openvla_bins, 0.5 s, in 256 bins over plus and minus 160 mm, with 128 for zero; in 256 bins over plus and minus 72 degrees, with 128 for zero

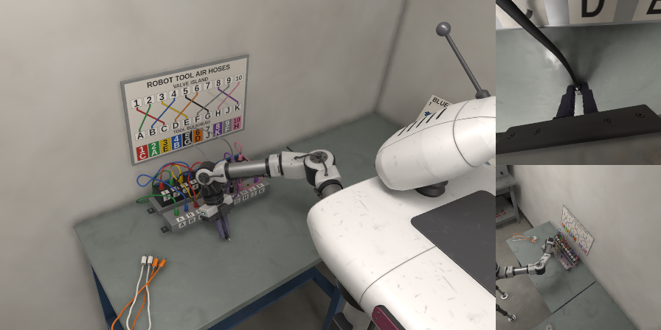R -80 230 1370, 23 91 35, 69 -41 60, 14. Base. Camera 1025, 6 -80 -60

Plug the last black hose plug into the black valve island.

129 105 113 132 127 132 1 128 128 128
